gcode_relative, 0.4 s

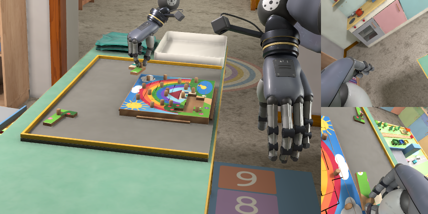R 431 -479 87, 0 -1 -100, 94 33 0, 3, tips 15 32 124, 16 56 126, 6 44 70, -10 40 62, -22 40 57. L 359 430 231, 0 0 -100, -17 -99 0, 96, tips 15 12 123, 21 -106 124, 4 -106 125, -13 -107 122, -28 -104 102. Base. Camera 707 1185 595, -19 -91 -37, -98 19 5

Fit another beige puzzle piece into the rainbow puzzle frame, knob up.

T1 G91 G1 X-52.3 Y67.5 Z0.6 A0.2 B0.0 C4.6 S0.0
T1 M100 (middle) 0.0 0.0 1.1
